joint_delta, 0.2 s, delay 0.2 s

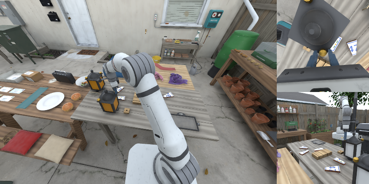R joints -39 39 82 0 59 98, 538 389 202, 0 0 -100, 85 53 0, 33. Torso joints 577. Base. Camera 5 156 760, 69 5 -72, 7 -100 0

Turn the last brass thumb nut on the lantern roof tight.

R500454462500585499527 B500500500
